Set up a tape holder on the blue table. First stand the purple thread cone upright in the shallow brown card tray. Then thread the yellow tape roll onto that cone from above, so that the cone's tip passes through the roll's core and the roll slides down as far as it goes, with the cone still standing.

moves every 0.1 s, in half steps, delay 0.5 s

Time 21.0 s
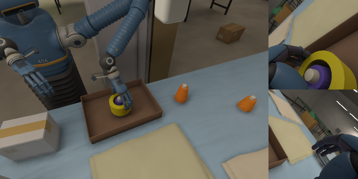C547 R394620357529593476571463440116t515473639i523611643m506611642r489612638e258583315 L474664376500600500436500576114t519519641i523390642m506389644r490396637e510558495

Lt500499500m500496499r500497500
Lr500496500
Lt500498501r500496500
Lr500496499
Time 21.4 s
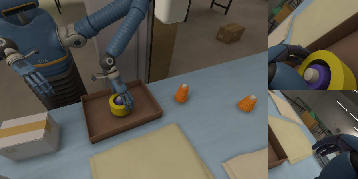C547 R394620357529593476571463440116t515473639i523611643m506611642r489612638e258583315 L474665376499600500436500576116t516528638i524375637m505373641r487380635e510558495

hold
hold
L499478501r500499500
L499456501
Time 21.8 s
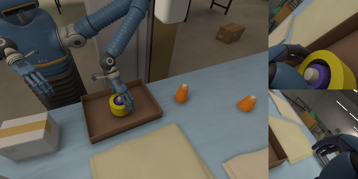C547 R394620357529593476571462440116t515473639i523611643m506611642r489612638e258583315 L474665376499600500436500576116t516528638i524371635m505368640r488373634e509558495

L497428503
L494410505
L485398516
L473398530
L459412544
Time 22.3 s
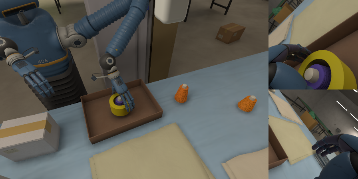C547 R394620357529593476571463440116t515473639i523611643m506611642r489612638e258583315 L474663376499600500436500577116t516527639i524371635m505368640r488370633e509557495

L451428557
L451446557e477488550
L457460548e479488540
L468472533e487492525
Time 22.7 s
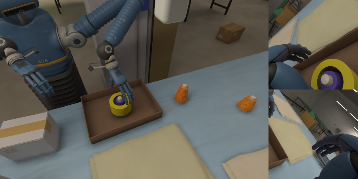C547 R394620357529593476571463440116t515473639i523611643m506611642r489612638e258583315 L473646377499600500435500576116t516527639i524371635m505368640r488370633e504551503

L480480520503502500500
L490488509
hold
hold
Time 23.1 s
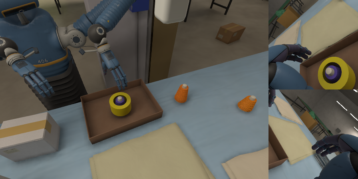C547 R394620357529593476571463440116t515473639i523611643m506611642r489612638e258583315 L464631388500600499436500576116t516527639i524371635m505367640r488370633e499547516

hold
hold
hold
hold
